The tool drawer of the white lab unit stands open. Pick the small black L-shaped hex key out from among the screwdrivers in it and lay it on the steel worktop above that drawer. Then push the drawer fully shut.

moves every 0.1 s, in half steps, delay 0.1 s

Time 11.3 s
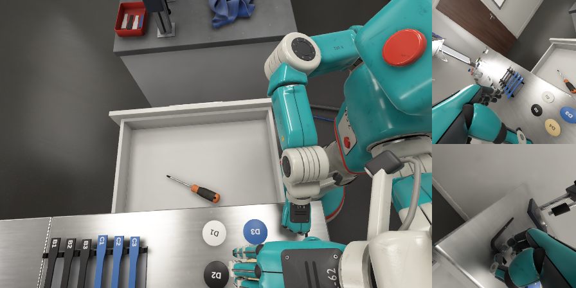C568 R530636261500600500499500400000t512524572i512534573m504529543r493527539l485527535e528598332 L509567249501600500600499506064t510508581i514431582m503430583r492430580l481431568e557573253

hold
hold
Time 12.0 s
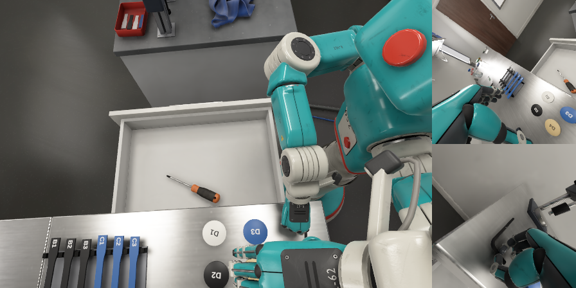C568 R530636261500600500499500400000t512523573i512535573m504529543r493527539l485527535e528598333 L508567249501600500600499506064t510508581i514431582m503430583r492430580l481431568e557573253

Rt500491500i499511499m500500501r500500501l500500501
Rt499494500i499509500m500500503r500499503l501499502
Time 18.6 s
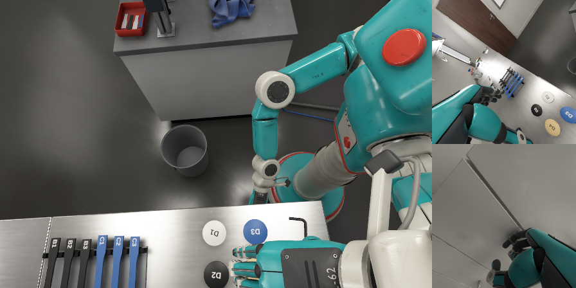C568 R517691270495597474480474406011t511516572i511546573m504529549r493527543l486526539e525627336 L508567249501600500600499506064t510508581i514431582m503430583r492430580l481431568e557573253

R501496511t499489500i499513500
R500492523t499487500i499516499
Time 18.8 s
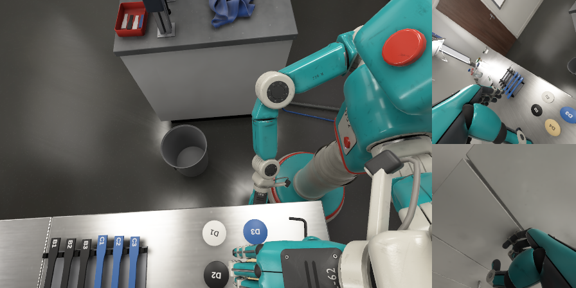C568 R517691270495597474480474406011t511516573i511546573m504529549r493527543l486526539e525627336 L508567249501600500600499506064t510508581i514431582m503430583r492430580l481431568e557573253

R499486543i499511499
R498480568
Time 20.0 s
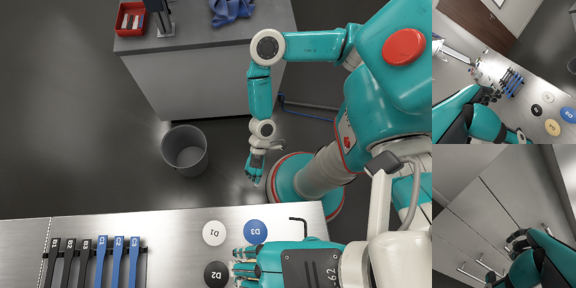C568 R515683295495597474480474406030t510503572i510558572m504529549r493527543l486526539e521618360 L508567249501600500600499506064t510508581i514431582m503430583r492430580l481431568e557573253

hold
hold
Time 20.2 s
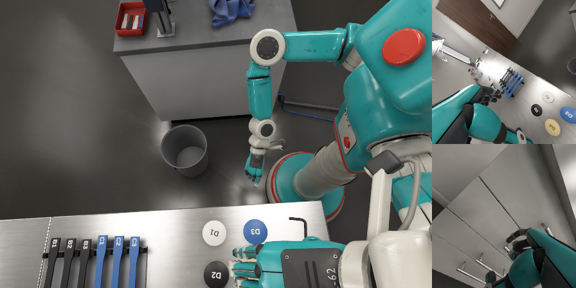C568 R515683295495597475480474406030t510503572i510558572m504529549r493527543l486526539e521618360 L509567249501600500600499506064t510508581i514431582m503430583r492430580l481431568e557573253

hold
hold
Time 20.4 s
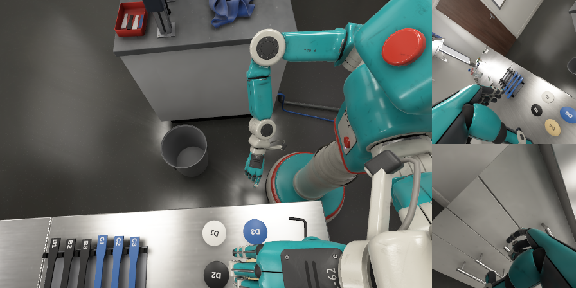C568 R515683295495597475480474406030t510503572i510558572m504529549r493527543l486526539e521618360 L509567249501600500600499506064t510508581i514431582m503430583r492430580l481431568e557573253

done
